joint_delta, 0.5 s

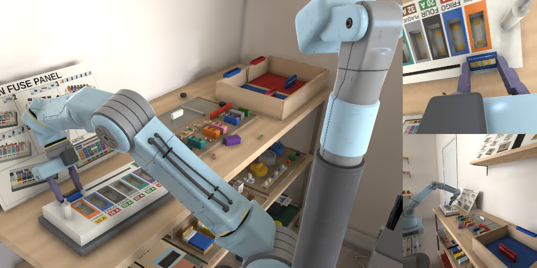R joints -21 47 -28 72 -24 124 133, 567 80 69, -56 3 -83, 6 100 0, 44. Torso joints 424. Base. Camera -152 591 677, 50 -73 -47, -81 -59 5

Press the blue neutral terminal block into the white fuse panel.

R496506495514520474509490 B500500500
